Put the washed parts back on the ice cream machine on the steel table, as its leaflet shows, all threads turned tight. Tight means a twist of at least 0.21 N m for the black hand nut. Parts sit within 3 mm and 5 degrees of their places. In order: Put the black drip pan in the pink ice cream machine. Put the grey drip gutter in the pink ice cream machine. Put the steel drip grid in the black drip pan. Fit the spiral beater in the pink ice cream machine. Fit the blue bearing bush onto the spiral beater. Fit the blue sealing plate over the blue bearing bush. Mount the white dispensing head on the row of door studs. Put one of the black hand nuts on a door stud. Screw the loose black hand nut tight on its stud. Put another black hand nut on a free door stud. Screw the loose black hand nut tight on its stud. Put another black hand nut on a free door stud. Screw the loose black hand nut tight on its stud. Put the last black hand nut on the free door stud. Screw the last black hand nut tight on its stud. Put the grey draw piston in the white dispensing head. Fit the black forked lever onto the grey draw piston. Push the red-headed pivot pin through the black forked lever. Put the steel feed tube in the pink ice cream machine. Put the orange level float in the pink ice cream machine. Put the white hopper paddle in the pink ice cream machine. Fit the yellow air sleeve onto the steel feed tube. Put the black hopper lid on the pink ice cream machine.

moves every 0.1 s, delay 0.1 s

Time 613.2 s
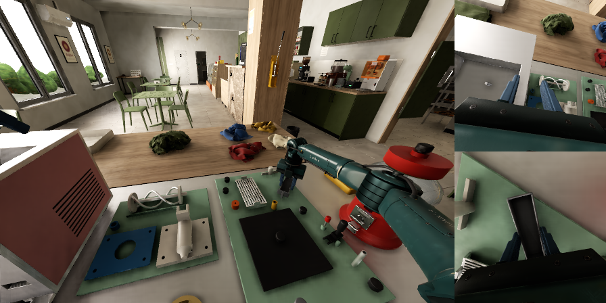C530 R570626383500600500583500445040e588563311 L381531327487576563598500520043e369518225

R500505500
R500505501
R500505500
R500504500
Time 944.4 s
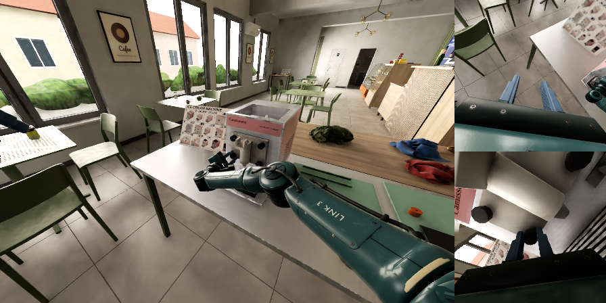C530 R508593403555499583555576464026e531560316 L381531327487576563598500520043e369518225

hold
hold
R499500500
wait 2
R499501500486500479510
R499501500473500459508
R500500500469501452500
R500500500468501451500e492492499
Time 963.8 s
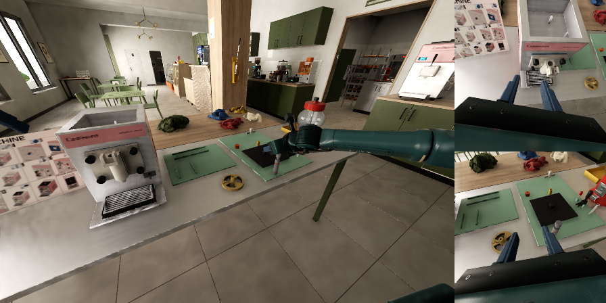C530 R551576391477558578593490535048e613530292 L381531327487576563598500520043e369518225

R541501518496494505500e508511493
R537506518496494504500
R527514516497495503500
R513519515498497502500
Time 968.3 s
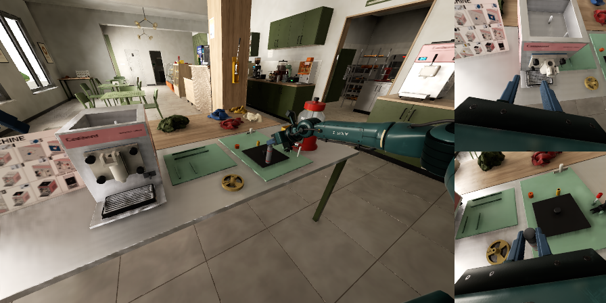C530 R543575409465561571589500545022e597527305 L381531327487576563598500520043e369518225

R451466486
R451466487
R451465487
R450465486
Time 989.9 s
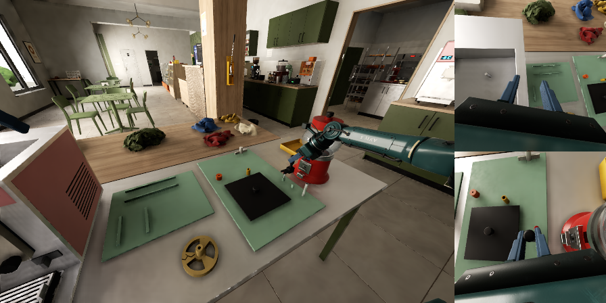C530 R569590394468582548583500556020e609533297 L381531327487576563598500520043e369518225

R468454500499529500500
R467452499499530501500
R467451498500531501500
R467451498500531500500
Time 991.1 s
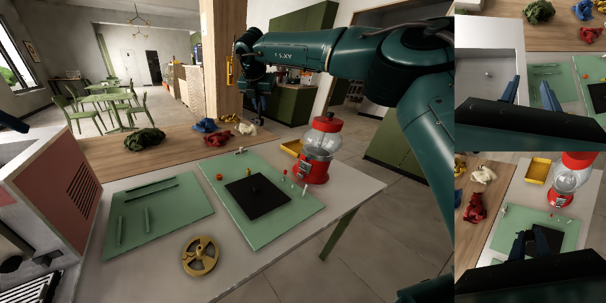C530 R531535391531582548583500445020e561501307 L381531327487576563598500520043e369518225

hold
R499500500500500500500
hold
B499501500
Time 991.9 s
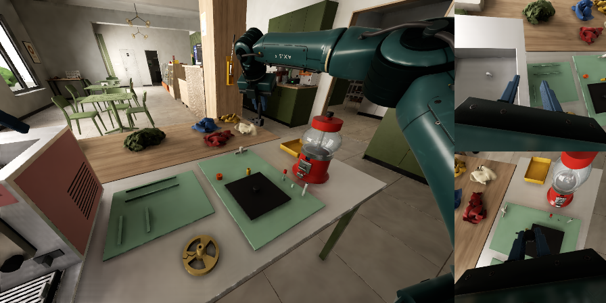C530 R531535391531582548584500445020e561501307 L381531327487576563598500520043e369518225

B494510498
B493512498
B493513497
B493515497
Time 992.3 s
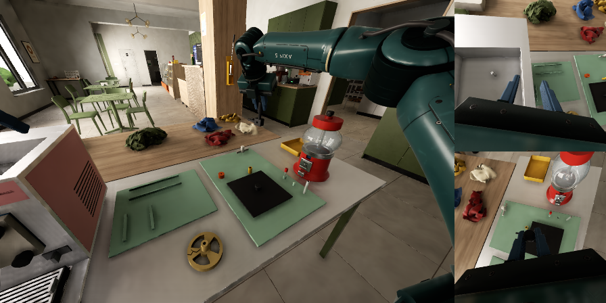C530 R531535391531582548584501445020e560501307 L381531327487576563598500520043e369518225

B491517497
B490518497
B489520496
B489521496
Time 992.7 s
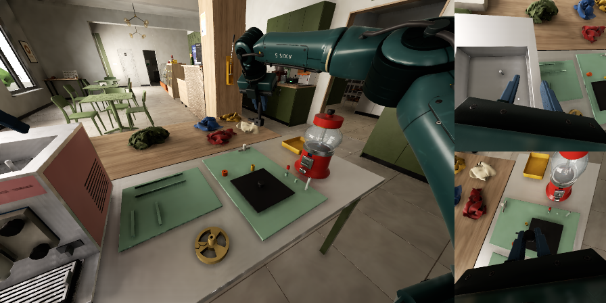C530 R531535391531582548584500445020e560501306 L381531327487576563598500520043e368518224

B488523496
B487524495
B486526495
B485527495
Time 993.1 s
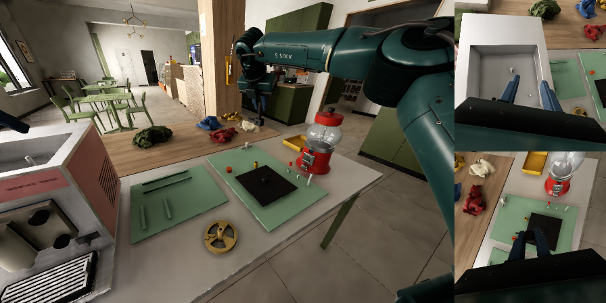C530 R531535391531582548584501445020e561501307 L381531327487576563598500520043e369518225

B485528495
B484529494
B484531494
B483532494
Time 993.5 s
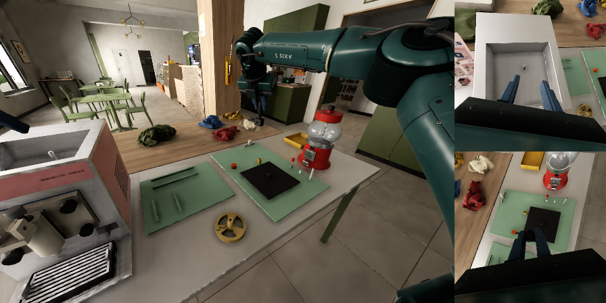C530 R531536391531582548584500445020e559501306 L381531327487576563598500520043e368518224

B482533494
B482534494
B482535493
B481536493
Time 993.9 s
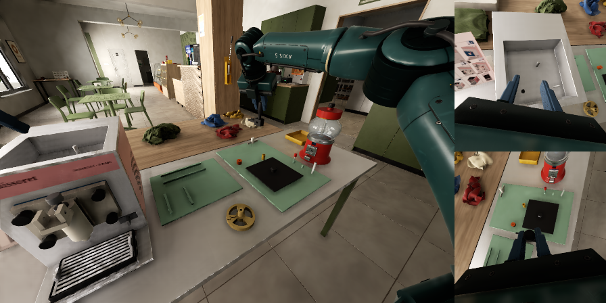C530 R531535391531582548584501445020e559501306 L381531327487576563598500520043e367518224

B480536493
B480537493
B480538493
B480539493
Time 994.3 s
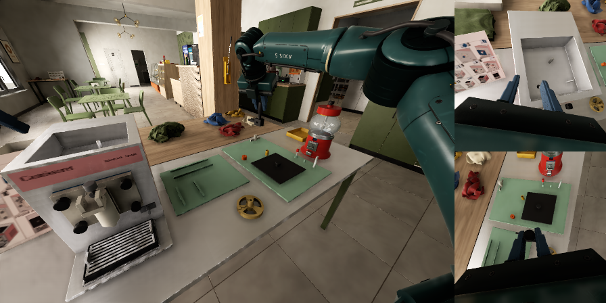C530 R531535391531582548584501445020e561501307 L381531327487576563598500520043e369518225

B479539492
B479539492
B479540493
B479540493
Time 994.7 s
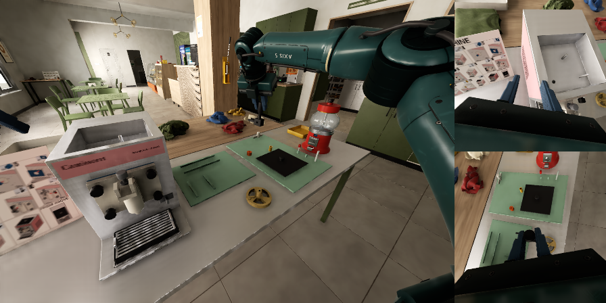C530 R531535391531582548584501445020e561501307 L381531327487576563598500520043e369518225

B478541492
B478541492
B478541492
B478540492
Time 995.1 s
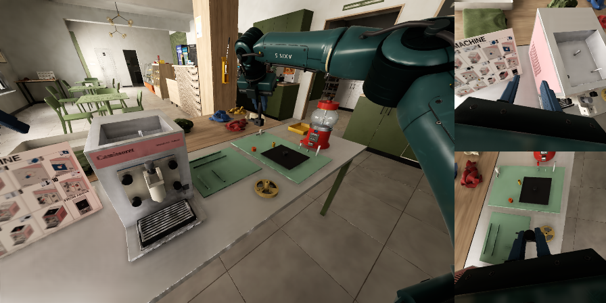C530 R531535391531582548584501445020e559501305 L381531327487576563598500520043e367518224

B478540492
B479540493
B479540493
B479540493
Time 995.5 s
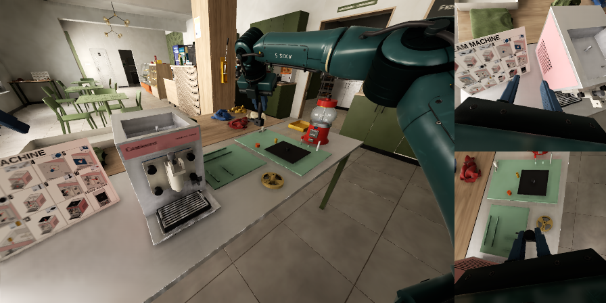C530 R531535391531582548584501445020e559501305 L381531327487576563598500520043e367518224

B479539492
B480538492
B480538493
B480538493
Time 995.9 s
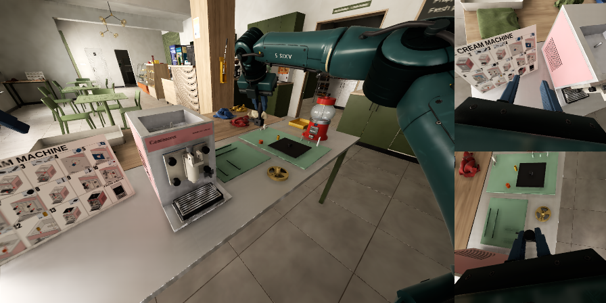C530 R531535391531582548584501445020e559501306 L381531327487576563598500520043e367518224

B480537493
B481536493
B482534494
B482533494
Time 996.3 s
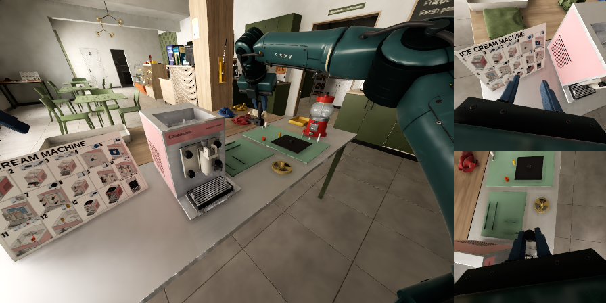C530 R531535391531582548584501445020e560501306 L381531327487576563598500520043e368518224

B482533494
B483532494
B483531494
B484530494
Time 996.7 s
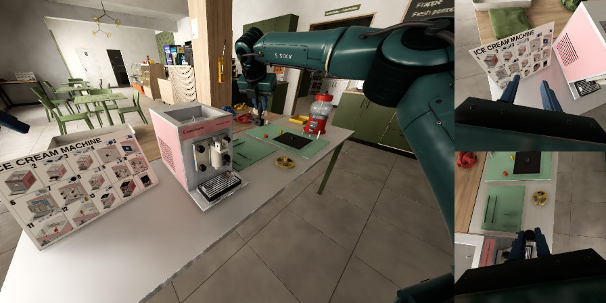C530 R531535391531582548584500445020e561501307 L381531327487576563598500520043e369518225

B485529494
B486527495
B486525495
B487524496
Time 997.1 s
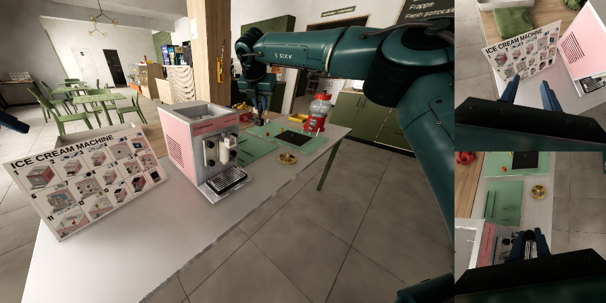C530 R531535391531582548584500445020e561501307 L381531327487576563598500520043e369518225

B488523496
B488522496
B489520496
B490518496
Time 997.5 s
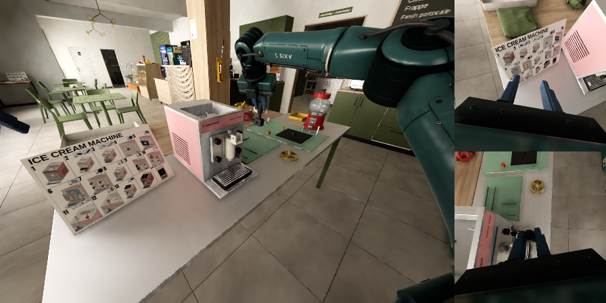C530 R531535391531582548584500445020e560501306 L381531327487576563598500520043e369518224

B491516497
B492515497
B493514498
B494512498
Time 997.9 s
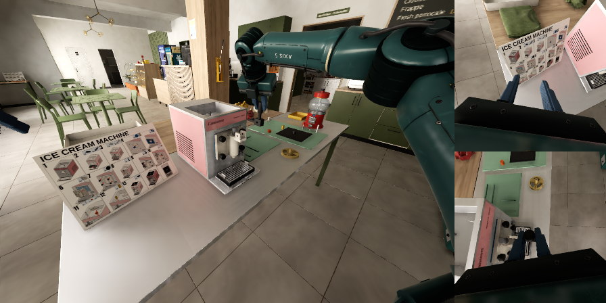C530 R531535391531582548584500445020e560501307 L381531327487576563598500520043e369518224

B495510498
B496508498
B496506499
B497505499
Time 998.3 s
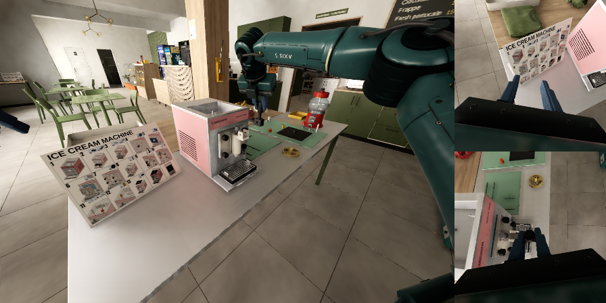C530 R531535391531582548584500445020e561501307 L381531327487576563598500520043e369518225

hold
hold
hold
hold
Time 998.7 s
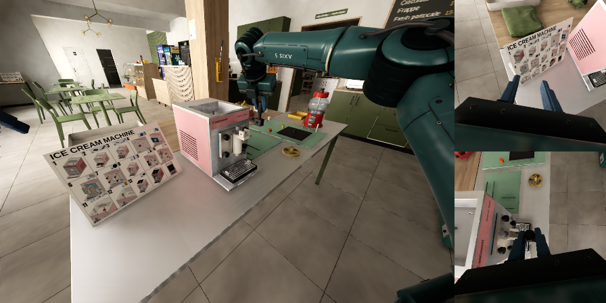C530 R531535391531582548584500445020e561501307 L381531327487576563598500520043e369518225

hold
hold
hold
R495505508
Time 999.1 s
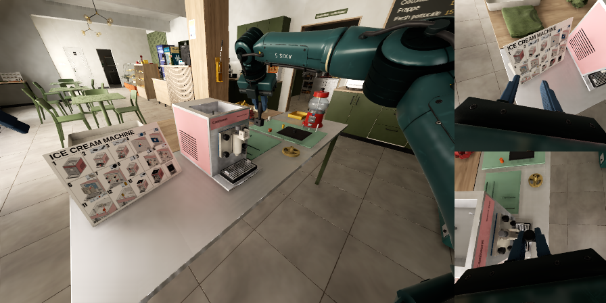C530 R531535391531582548584500445020e561501307 L381531327487576563598500520043e369518225

R490510515
R488512518
R488511518501499500500
R488511517
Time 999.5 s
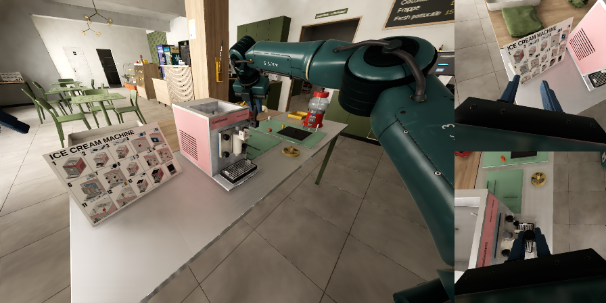C530 R526541399530582548584501445020e552507311 L381531327487576563598500520043e369518225

R488511516
R493507510
R498502504
hold
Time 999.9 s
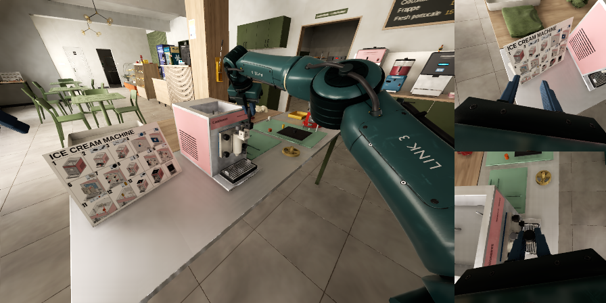C530 R524543403531582548584501445020e545512313 L381531327487576563598500520043e369518225

hold
hold
hold
hold
R501500500499500501500
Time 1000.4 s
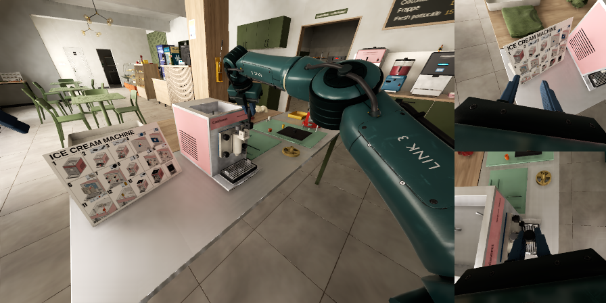C530 R524543403531582548584501446020e545512313 L381531327487576563598500520043e369518225

R501501501497500502500
R502503502496500504500
R502504503496500504500
R502504503496500504500
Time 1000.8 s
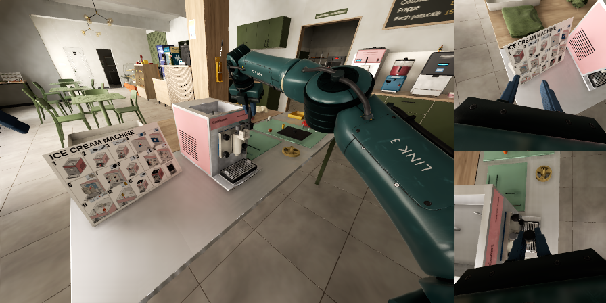C530 R525544404526586544584502445020e542515314 L381531327487576563598500520043e369518225

R501503502496500504500
R502502501497500504500
R501502500498500503500
R501501500
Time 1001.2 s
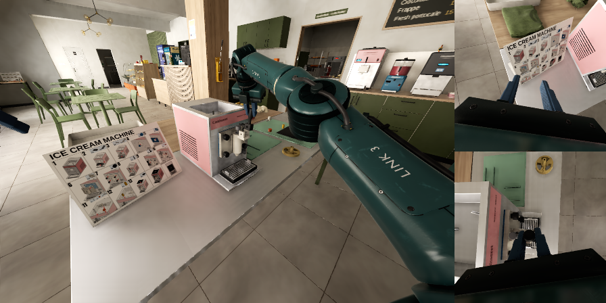C530 R525546404521589540584504445020e536519314 L381531327487576563598500520043e369518225

hold
hold
hold
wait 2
R501499500e494503499
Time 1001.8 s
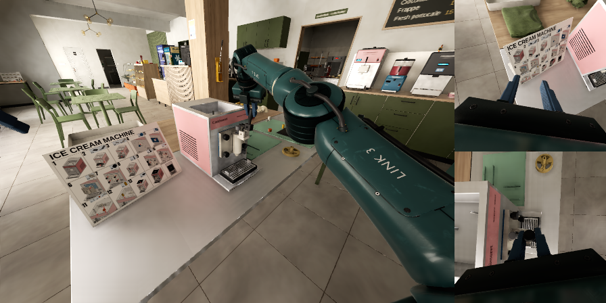C530 R525546404521589540584504445020e535519314 L381531327487576563598500520043e369518225

Re494502500
hold
R500500500
hold
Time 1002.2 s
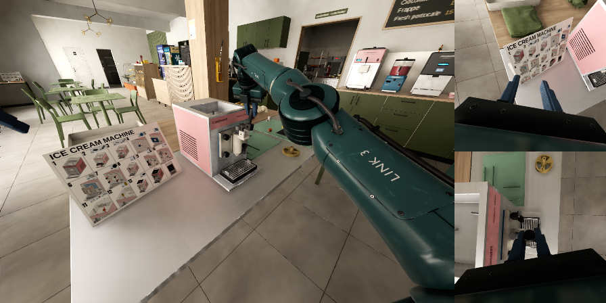C530 R525546404521589539584504445020e534520314 L381531327487576563598500520043e369518225

hold
R500497499e492503499
R500494498e485505497
hold
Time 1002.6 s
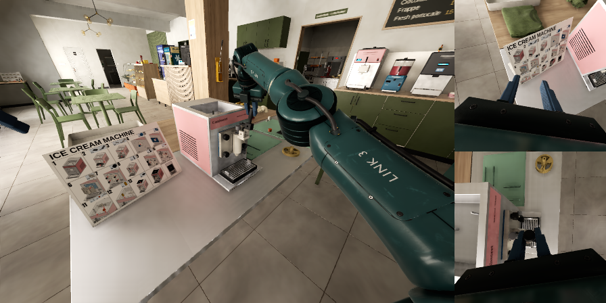C530 R525544404521589540584505445020e531521313 L381531327487576563598500520043e369518225

hold
hold
hold
R500499500
hold
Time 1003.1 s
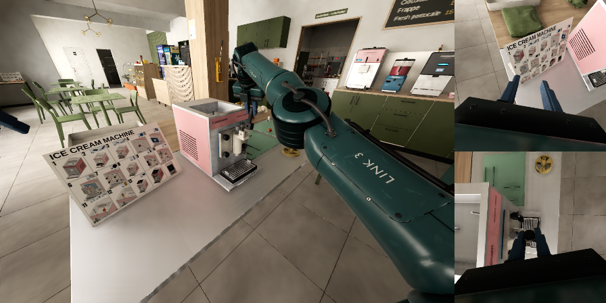C530 R525544404521589540584504445020e531521313 L381531327487576563598500520043e369518225

hold
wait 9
R498500499 B501498500
B502497500
R499500499
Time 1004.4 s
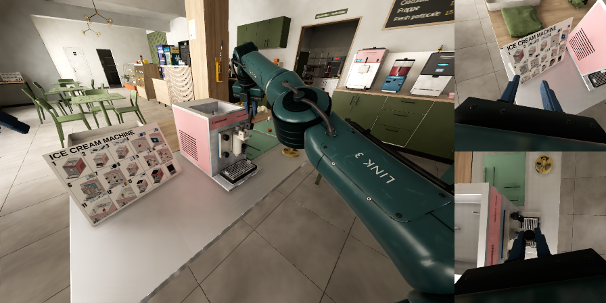C530 R525544403521589540584504445020e530521313 L381531327487576563598500520043e369518225

hold
R498499499
hold
hold
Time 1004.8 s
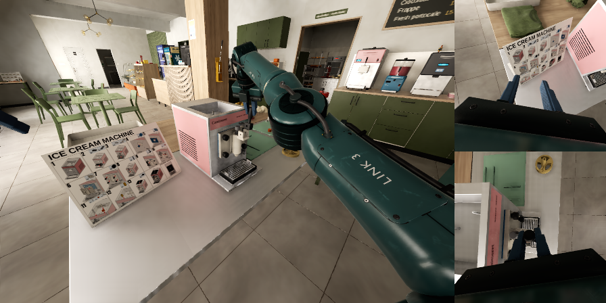C530 R525544403521589540584504445020e529521313 L381531327487576563598500520043e369518225

hold
hold
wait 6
R499498501501500498500e523489503
R499499499502500497500e544482504
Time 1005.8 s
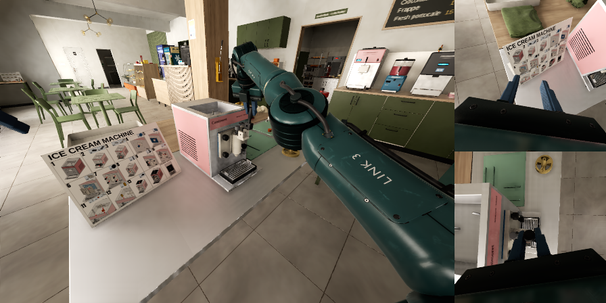C530 R525544403522589539584504445020e533519314 L381531327487576563598500520043e369518225

R499498497504499497500
R499500497503500497500
R497498497504500496500
R496498496505499494500
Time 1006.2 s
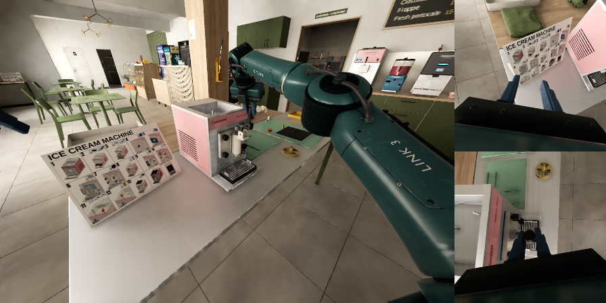C530 R524543403526586544584502446020e545515314 L381531327487576563598500520043e369518225

R498499497504499495500
hold
R500500500
hold
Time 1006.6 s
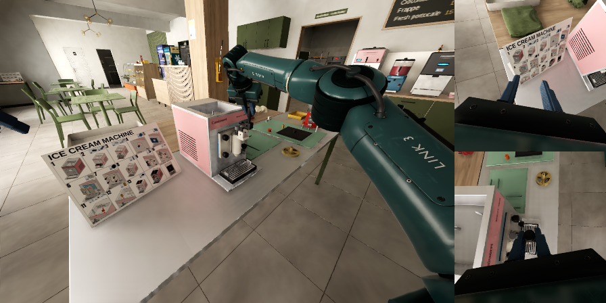C530 R523543402531582548584500446020e547513314 L381531327487576563598500520043e369518225

hold
R499500499 B500499500
R497500498 B501498500
R496500496 B503496500
R494500495 B504493500
R494500494 B505491500
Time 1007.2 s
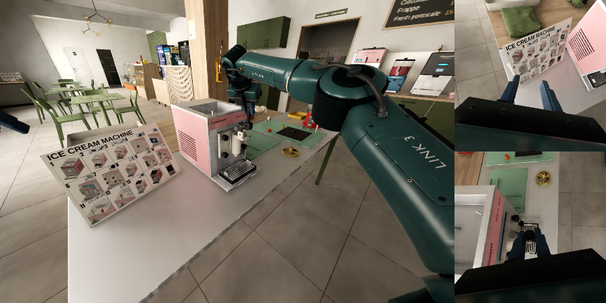C530 R522543400531582548584500446020e547512314 L381531327487576563598500520043e370518225

R493500493 B506490500
R491500491 B507489500
R489500491 B507488500
R490500490 B507488500
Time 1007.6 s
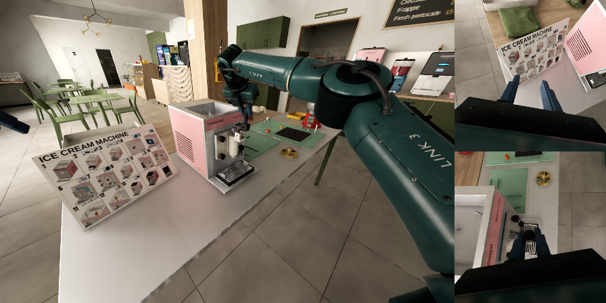C530 R518543397531582548584500446020e548511313 L381531327487576563598500520043e370518225

R489500489 B507487500
R488499490 B508487500
R489500491 B508487500
R490501491 B507488500
